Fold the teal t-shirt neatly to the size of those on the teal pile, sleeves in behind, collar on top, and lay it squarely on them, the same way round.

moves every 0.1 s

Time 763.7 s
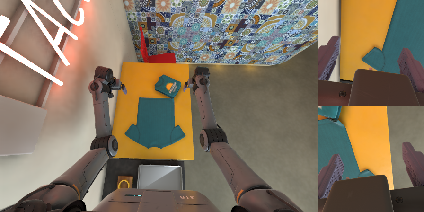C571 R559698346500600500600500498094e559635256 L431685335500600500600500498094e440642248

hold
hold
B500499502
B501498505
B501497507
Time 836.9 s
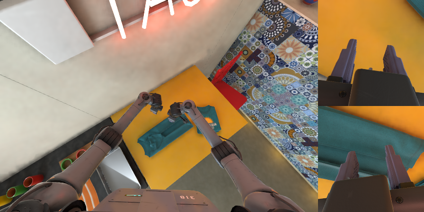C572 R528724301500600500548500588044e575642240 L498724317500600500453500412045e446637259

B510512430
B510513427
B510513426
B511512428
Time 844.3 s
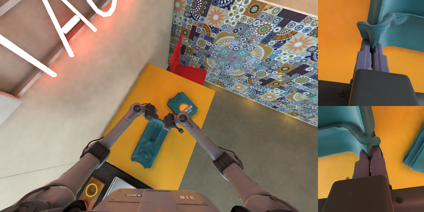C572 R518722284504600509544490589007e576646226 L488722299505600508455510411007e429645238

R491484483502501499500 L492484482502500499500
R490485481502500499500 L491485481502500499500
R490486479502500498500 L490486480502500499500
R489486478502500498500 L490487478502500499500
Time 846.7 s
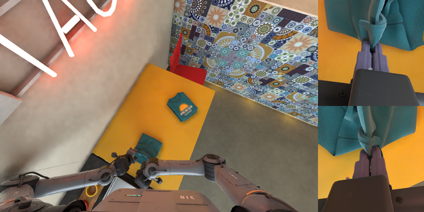C572 R488722223515594530542466584007e562649224 L458722238515594530457533416006e375624209

R495515490502500499500 L496515490502500498500
R495514491502500499500 L496514491502500499500
R497514492 L497514492502500499500
R497514493501500499500 L497514493502500499500
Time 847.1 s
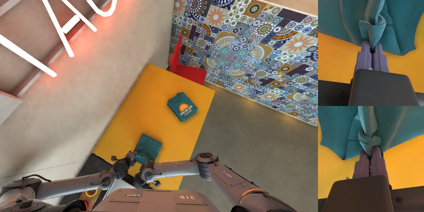C572 R486729219517593533542463583007e556648226 L457729234517593533458537417006e376625206

R497513495502500499500 L497513494502500499500
R497512496 L498512496
R498510497501500500500e487498502 L499511497501500499500
R500509498502500499500 L500509498502500499500
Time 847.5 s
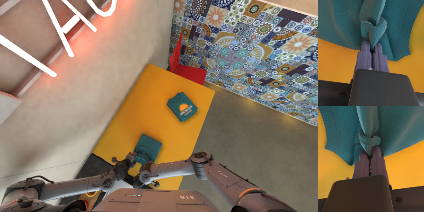C572 R485734218517592535541461582007e550647227 L456734233518592535459539418006e378627205

R499508499 L499508499
R500507499 L500507499501500500500
hold
hold
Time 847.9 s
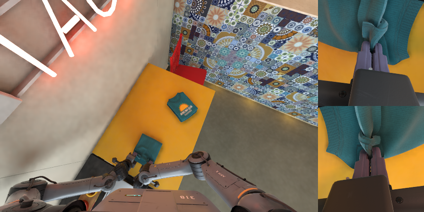C572 R485736218518592536541460582007e547647227 L456736232518591536459540418006e379628204

R500500500501500500500
hold
hold
R499500499497500501509 L499500499497500501510
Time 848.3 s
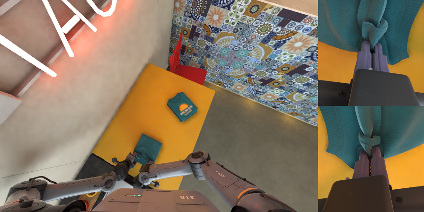C572 R485736218518592536541460582007e547647227 L456736232518592535458540418006e379628204

R499499497494500503516 L499499497494500503517
R499499497493500504500 L499498498493500503500
R499499497493500503523 L499499498493500503523
R498499498493500503500 L498500497493500503500
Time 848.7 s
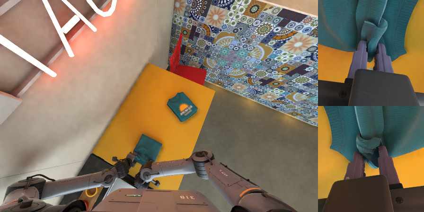C572 R484736216513596526543471586030e551647228 L455736231513596526457529415023e378627206

R498499497493500504511 L499500498493500504521
R499500497493500504500 L499500498493500504500
R499500498493500503507 L500500498493500503507
R499500498493500503500 L499500497493500503500
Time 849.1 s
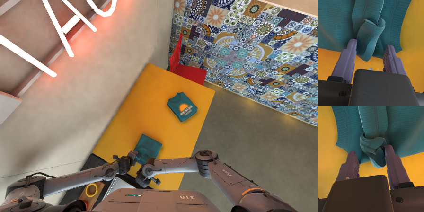C572 R484736215508598516544483588043e555647228 L454736230508599515456517412044e379628207

R499500497493500504505 L499500497493500503504
R499501497493500504500 L499500497493500503500
R499501499493500503500 L499500498493500504500
R499501499493500503500 L499501500493500504500
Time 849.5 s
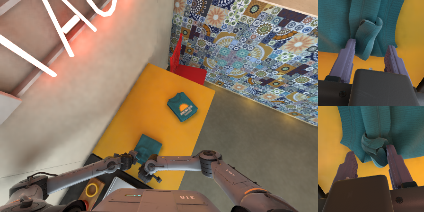C572 R483736214503600505545494589048e559647228 L454736229502600505455506411048e380629207

R500501500493500503500 L500501501493500503500
R501500501496500502500 L500501500496500502500
hold
hold
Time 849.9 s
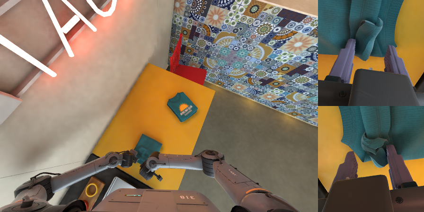C572 R484736214500600500545500589048e561647228 L454736229500600500455500411048e383632206

hold
R499501498 L499500498
R498501496 L498500496
R497501494 L497500494
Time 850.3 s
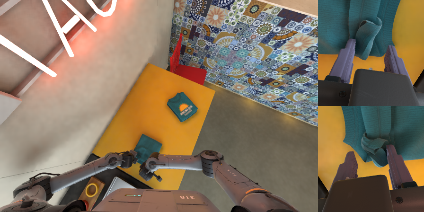C572 R483736213500600500545500589048e560647228 L453736228500600500455500411048e383631206

R497501494 L497501495
R497500494 L497501495
R497500494 L497501494
R497501494 L497501493
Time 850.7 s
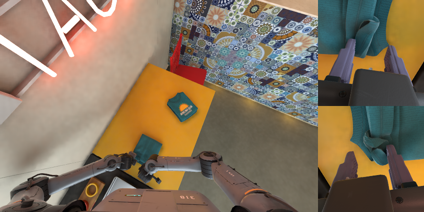C572 R482736210500600500545500589048e559648227 L452736225500600500455500411048e381630205

R497501493 L496500493
R496500493 L496500493
R496500493 L496501493
R497501493 L497501493
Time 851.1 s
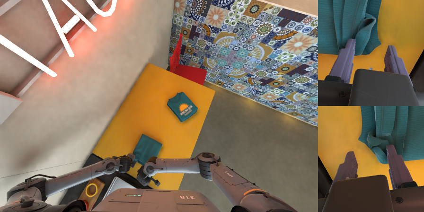C572 R480737207500600500545500589048e557648226 L450737222500600500455500411048e380629205

R497501493 L497500493
R497500493 L497500493
R496500493 L497500493
R497500494 L497500493
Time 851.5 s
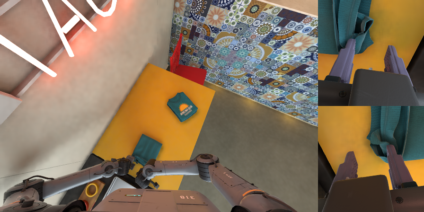C572 R479737204500600500545500589048e556648224 L449737219500600500455500411048e379628204

R497500494 L497500494
R497500494 L497500494
R497500494 L497500494
R497498494 L497498494
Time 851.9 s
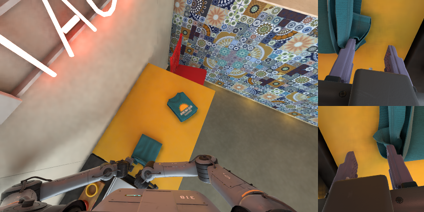C572 R477737202500600500545500589048e554649223 L448737217500600500455500411048e377626204

R497495494 L497495495
R498492496e499500499 L498493496
R499491499500500500503 L499491498500500500503
R501490504 L502489503
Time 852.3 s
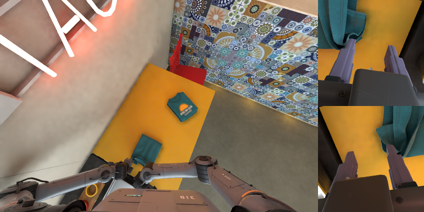C572 R476733201500600500545500589048e554649222 L447733215500600500455500411048e376625203

R503489506500500500506 L503489507500500500506
R506490509 L505490509
R506492511500500500507 L506492511
R505495511 L506495511
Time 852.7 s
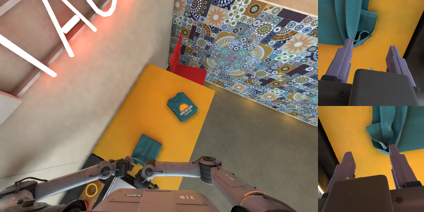C572 R479729205500600500545500589055e558649221 L449729220500600500455500411054e375624204

R504498510 L505498510500500500503
R504500510 L505500509
R505501510500500500503 L505501510
R505501510 L505501510
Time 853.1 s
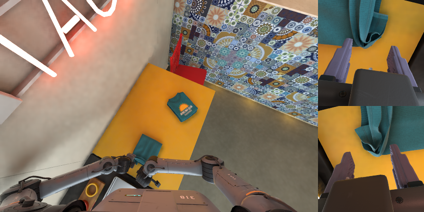C572 R481729209500600500545500589058e560649222 L452729224500600500455500411057e378627204

R504500510 L505500509
R504501509 L505500509
R504501509 L505501509500500501503
R504501508 L504502508
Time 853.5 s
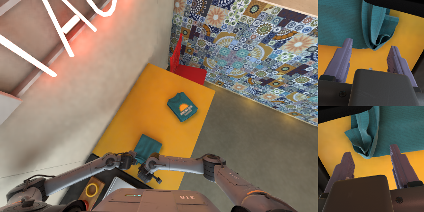C572 R482729213500600500545500589058e562649223 L454729228500600500455500411057e380629204

R503501506500500500503 L503501506
R502501503 L501501504
hold
R500500500 L501500500
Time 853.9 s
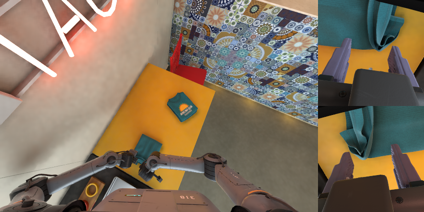C572 R483730215500600500545500589061e563648224 L454730229499600500455500411060e382630205

hold
hold
hold
R506499497 L505499498
R512499494 L510499496
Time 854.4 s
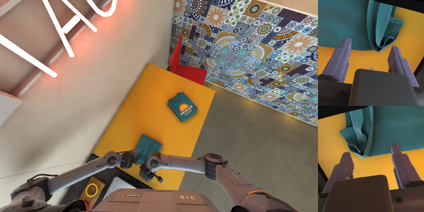C572 R485729214500600500545500589061e564648224 L456729229500600500455500411060e382631205

R516499492 L515499494
R517499492e515498501 L514499494
R517498492e515498502 L514499494
R517498492 L514499495
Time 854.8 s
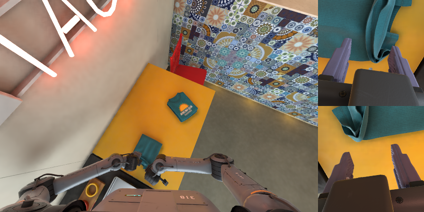C572 R491729211500600500545500589061e571648224 L461729226500600500455500411060e385634204

R515499492 L514499495
R512499494 L512500494
R508500496 L509501496
R505500498 L507501497
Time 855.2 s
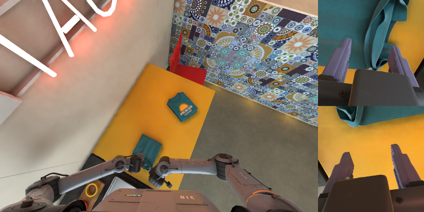C572 R497728208500600500545500589061e576647224 L467729224500600500455500411060e388636205

R504500498 L504504497
R504500498 L503508497
R503500499 L502511497
L502512497
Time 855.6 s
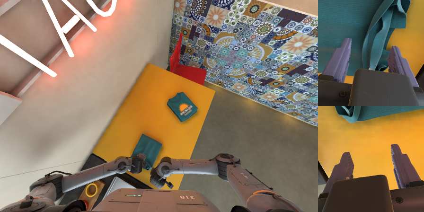C572 R499728207500600500545500589061e577647224 L468733222499600500455500411060e390637206

R500500499 L500512498
R500500499 L500510498
L499506497
L498502496
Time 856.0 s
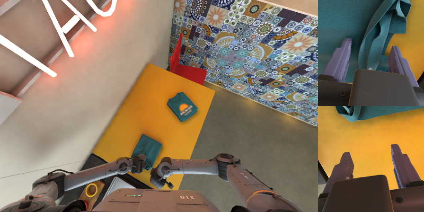C572 R499728207500600500545500589061e577647224 L468736221499600500455500411060e391638208

L497500495
L497500494
L497500493
L496501493
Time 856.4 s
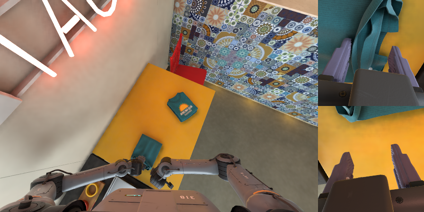C572 R499728207500600500545500589061e577647224 L467736219500600500455500411060e390637208

L496501492
L496501492
L496501491
L496501491
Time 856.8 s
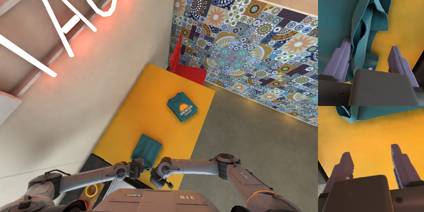C572 R499728207500600500545500589061e577647224 L465737215500600500455500411060e388636208

L495501491
L495501491
L495501490
L495501490
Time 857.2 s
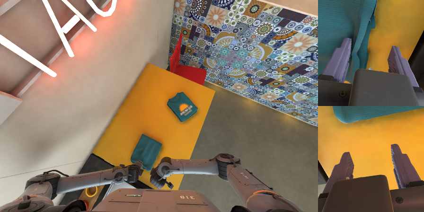C572 R499728207500600500545500589061e577647224 L463737211499600500455500411060e387634208

L496501490
L496501492
L496501493
L497500494
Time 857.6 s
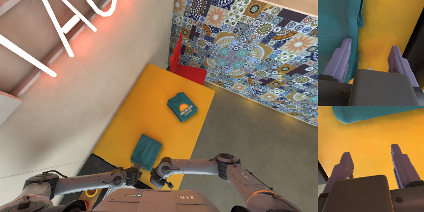C572 R499728207500600500545500589061e577647224 L461738207500600500455500411060e385634208

L497498496
L498495497
L498493498
L498494498
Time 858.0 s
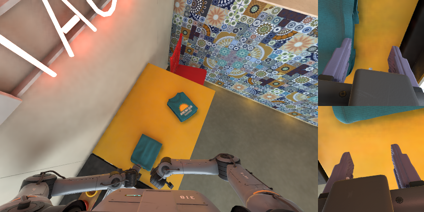C572 R499728207500600500545500589061e577647224 L460735206500600500455500411060e384632208

L499496499
hold
hold
hold
L498496502
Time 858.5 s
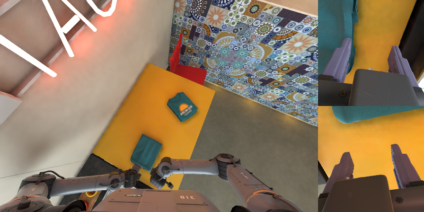C572 R499728207500600500545500589061e577647224 L460735206500600500455500411060e383632209

R499500501 L496491503
R497500501 L495489505
R497500501 L495488506
R496500502 L495490508
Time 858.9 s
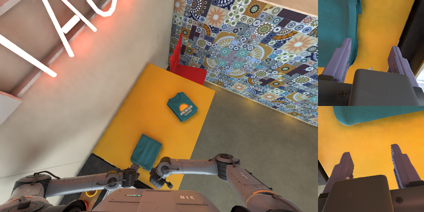C572 R498728207500600500545500589061e577647224 L458730208499600500455500411060e380629208

R495500503 L495493509
R493500504 L495496511
R492500504 L495498512
R490500505 L496500515
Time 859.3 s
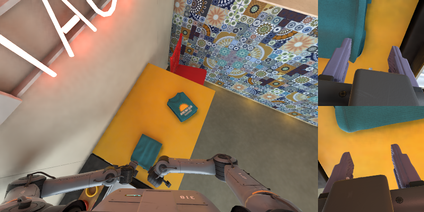C572 R495728209500600500545500589061e574647224 L456728212499600500455500411060e378627208

R488501505 L497501518
R487501507 L498500520
R486500507 L498500520
R486500507 L498501519
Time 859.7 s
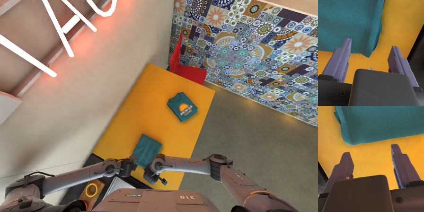C572 R489729212500600500545500590061e569648223 L455728221500600500455500411060e379628208

R486500507e485500503 L499501518
R488500506 L500501517
R490500505 L500501515
R494501502 L501500509
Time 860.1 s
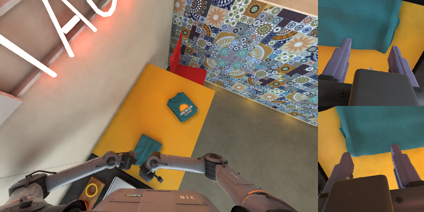C572 R484729214500600500545500589061e563648224 L454729228500600500455500411060e381630208

R498500501
L500500500
hold
R500501500500500500497
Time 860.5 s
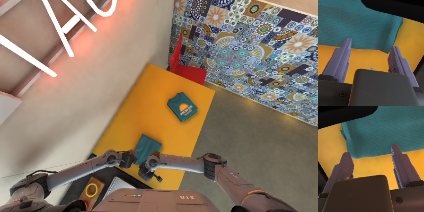C572 R483729215500600500545500589061e563648224 L455729229500600500455500411060e381630208

R500502500 L499502500500500499500
R499504500501500500500 L500504499501500499497
R499505499501500499500 L500505499
R499506499501500499495 L501506499501500499500
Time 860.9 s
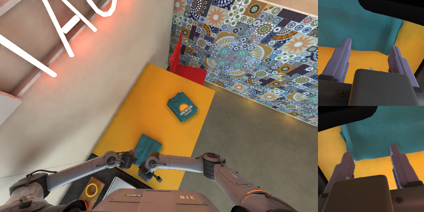C572 R483730214501600501545499589058e562648225 L454730229500600501455501411060e381629209

R499507500502500499500 L501507499501500499500
R499507500502500499497 L500508499502500499500
R499508500502500499500 L500508500502500499495
R499509500 L499508500502500499500
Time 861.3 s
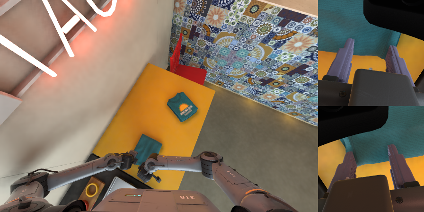C572 R482734214502600504545495589052e560648226 L455734229502600504455504411052e380629210

R500509501501500500500 L500508500
R501508500 L500509500
R500508500 L501508500
R500508500 L500508500
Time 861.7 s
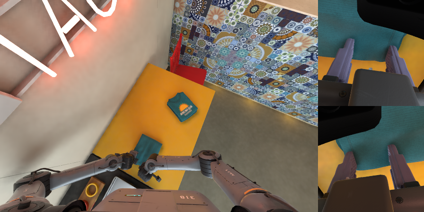C572 R483738215502600505545495589052e558647228 L455738228502600504455505411052e382630210

R499506500 L499507500
R500505500 L500506500
R500504500
hold
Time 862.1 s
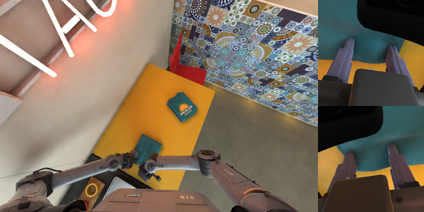C572 R482740215502600505545495589052e557647229 L455740228502600505455505411052e383631210

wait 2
R501502499 L500501500
R501502499500500500494 L500502500500500500494
R501502500
R501502501 L500501501
L501501502500500500494
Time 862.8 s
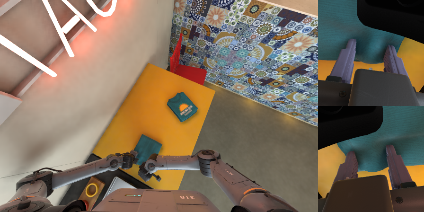C572 R482740215502600505545495589046e557647229 L455740229502600504455505411042e383631210

R502502502500500500494
L501501502500500500494
R502502502500500499494
R502502503 L501501502500500500494
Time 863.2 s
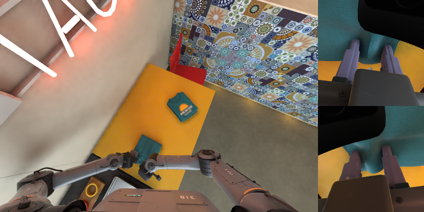C572 R483740215502600505545495589035e557647229 L455740229502600504455505411031e383632211

R502502502500500500494 L501501503
R503502502 L501501503501500500495
R503502502500500500494
R503502502 L500501501500499500494
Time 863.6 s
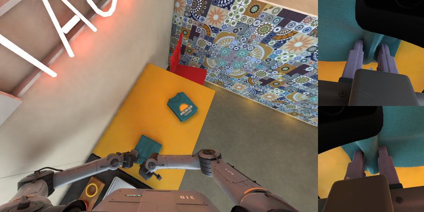C572 R483740216502600504545495589025e558647229 L455740230502600505455505411021e383632211

R502502502500500499494 L501501502
R502502503 L501502502500500500495
R502502502500500500494 L500501502
L500501502500500500494
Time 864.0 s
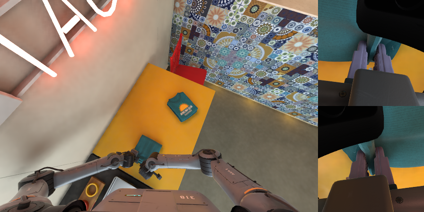C572 R483740217502600505544495589015e558647230 L456740230502600505455505411016e384632211

R502502501500500500495 L500502502
L500502501500500500497
R502503501500500500496
L500502501500500500497
